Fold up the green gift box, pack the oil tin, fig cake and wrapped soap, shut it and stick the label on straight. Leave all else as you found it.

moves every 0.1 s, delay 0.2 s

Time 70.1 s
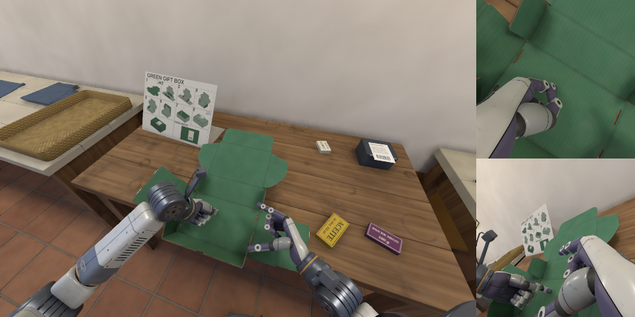C544 R511619305407521531526476594071t515488623i515606624m506543574r491541566l479539560e597615202 L484639320569570481540442429000t532422594i528391623m506459564r490463559l478463555e401621261 E493545

R504512517 Li491485489
R507506525 Li491484490
R508504528 Li491484492
R508504529t496500500
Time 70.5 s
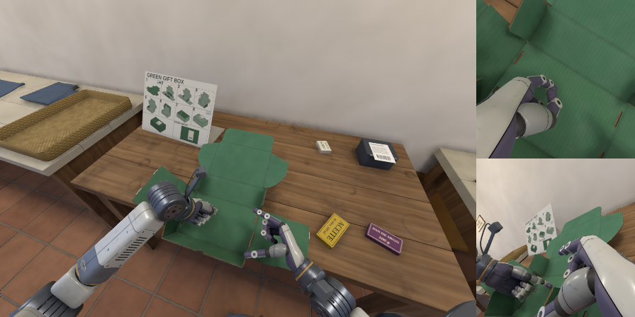C545 R510623305407520530524472593071t517488623i515606624m506543574r491541566l479539560e597615202 L483639321569570481540442429000t532422594i528393620m506459564r490463559l478463555e401621260 E493545

R508505528t494500500
R504497516 Li491485495
R500487503t492500499
R500486502497501500500t494500499 Li491485496
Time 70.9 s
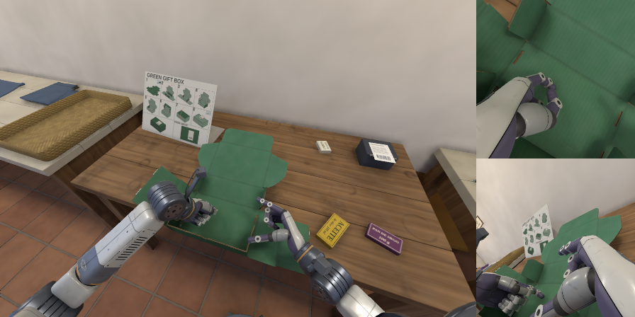C545 R513624315407520530524473593071t520488623i515606624m506543574r491541566l479539560e600618212 L483640321569570481540441430000t532422594i529392617m506459564r490463559l478463555e402621260 E493545

R503494511494502502500t500499500
R507504524490503503500t502499500 Li492480492
R510509532488503504500t503500501 Li491485495
R511511536486503504500e507505530 Li492482493
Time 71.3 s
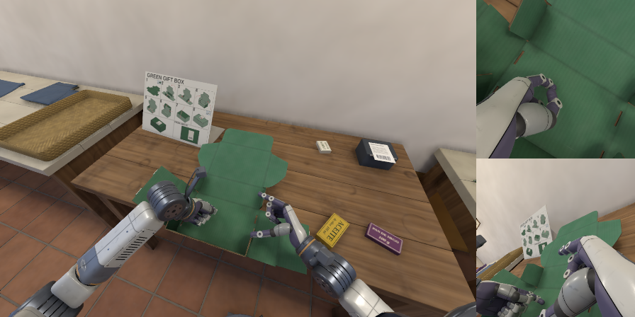C545 R515620318407520530526478594072t513487622i515606624m506543574r491541566l479539560e600619215 L483639321569570481540442430000t532422594i528391619m506459564r490463559l478463555e402621261 E493545

R511512537485503504500 Li491483493
R511511536486503504500 Li491485494
R511511534487503504500 Li492484493
R507508524491503503500
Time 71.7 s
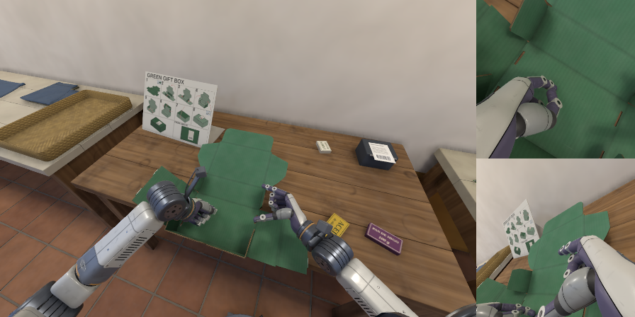C545 R519624331407521530530497595072t515488623i515606624m506543574r491541566l479539560e603621228 L483639321568571482541442429000t532422594i528392621m506459564r490463559l478463555e401621261 E493545

R503504512 Li492484493
hold
Li492483493
Li492482492
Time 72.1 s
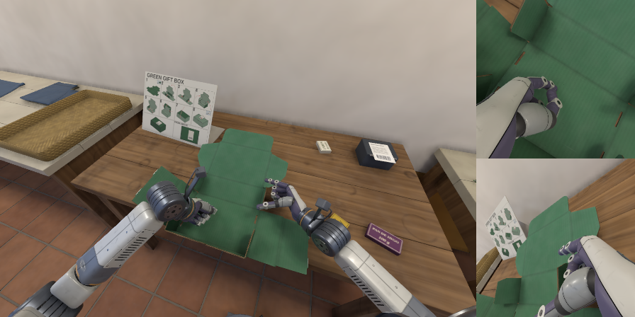C545 R522626338407520531533508594071t515488623i515606624m506543574r491541566l479539560e604622232 L483639321568571482541442430000t532422594i528392622m506459564r490463559l478463555e401621260 E493545

hold
Li492485493
R500503503 Li492482490
hold
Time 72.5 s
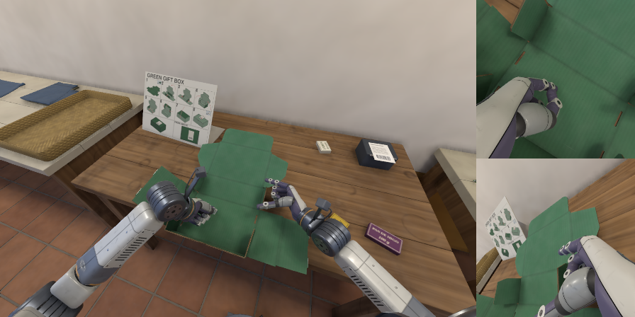C545 R522626338407520531533507594071t515488623i515606624m506543574r491541566l479539560e604622232 L483639321568571482541442429000t532422594i528392623m506459564r490463559l478463555e401621261 E493545

Li492481489
Li492481490
Li492481490
Li492481490
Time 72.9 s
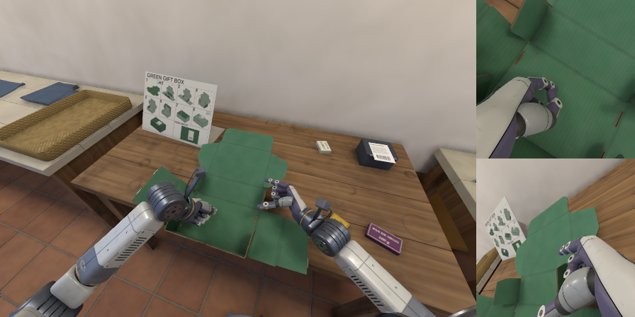C545 R522626338407520531533507594071t515488623i515606624m506543574r491541566l479539560e604622232 L483639321568571482541442429000t532422594i529392622m506459564r490463559l478463555e401621261 E493545

R499504502497500500500
R497510502493501502500
R495513500490502503500 Li492482492
R493512495490502503500
R493506489493501502500 Li492481491
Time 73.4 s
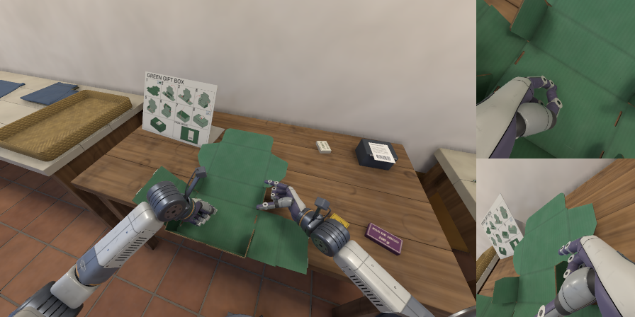C545 R521629338407520531534515593071t515488623i515606624m506543574r491541566l479539560e602623232 L483639321568571482541442429000t532422594i528391621m506459564r490463559l478463555e401621261 E493545

R493498485498500500500 Li492482490
R492494481502499499500 Li492483491
R490494478503499499500i497496501 Li492482490
R489496476503499499500i497495502 Li492479489
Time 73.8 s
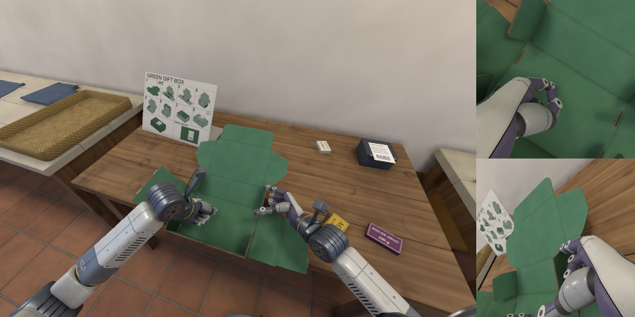C545 R519629333407520531534519592073t515488623i518609623m506543574r491541566l479539560e600623228 L483639321568571482541442429000t532422594i528392622m506459564r490463559l478463555e401621261 E493545

R489498475i496494502
R489501476i495494502 Li492479488
R488504477497500500500i495495501 Li492479488
R488506480494501501500
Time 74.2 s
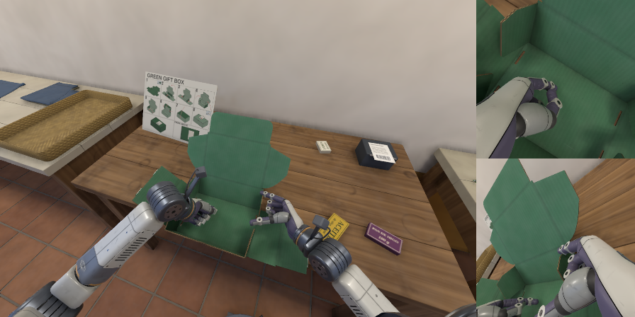C544 R515626323407520531534514593072t515488623i518606624m506543574r491541566l479539560e596623219 L483639321568571482541442429000t532422594i529391622m506459564r490463559l478463555e401621261 E493545

R488508483491501503500i496499500e488499481
R489509487i496502499e491498485 Li492479487
R493511492501499499500i496504498e498496491
R497512496506498497500i497504498
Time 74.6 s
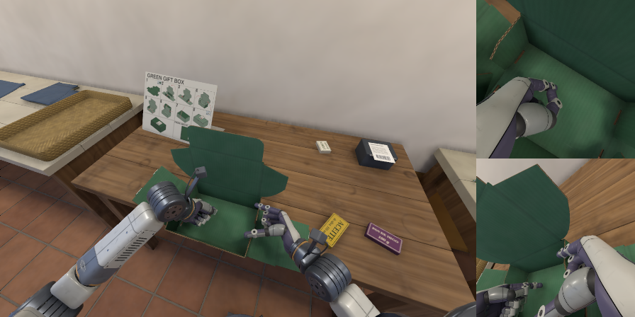C544 R511627315407520531535521591069t515488623i515600625m506543574r491541566l479539560e591622209 L483639321568571482541442429000t532422594i529390623m506459564r490463559l478463555e402621261 E493545

Ri497504498
R500507502501499499500i498505498 Li492481487
R499506502i498506498 Li492482488
Rm500501501 Li492483488
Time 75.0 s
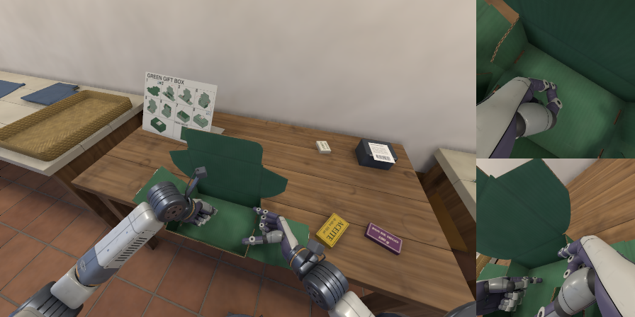C544 R510629313407520531534514593069t516488623i514602625m506543574r491541566l479539560e591621207 L483639321568571482541442429000t532422594i529390622m506459564r490463559l478463555e401621261 E493545

Ri498507497 Li492484489
Rt499500500 Li492485489
R500506504t498502501i498505498 Li492485490
Rt498503501 Li492486493
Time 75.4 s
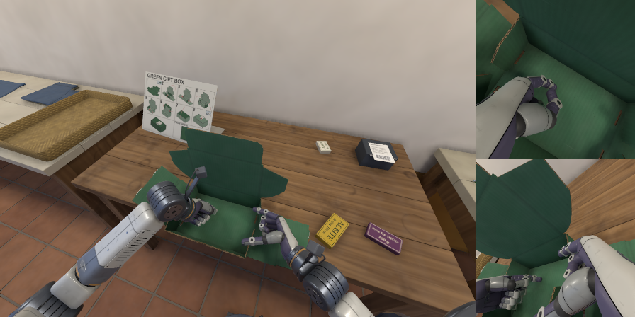C544 R510629312407521530533513593070t516488623i515603624m506544574r491541566l479539560e591621206 L483639321568571482541442429000t532422594i529390619m506459564r490463559l478463555e402621261 E493545

R499507505t499503501i500499500
R499507505t499506502i500492502m500500499l500500499
R499507505t499510503i500486503m500500497r499500497l500500498 L498510499i491487496
R499507505t499515503i500483502m500500497l501500497 L502505498
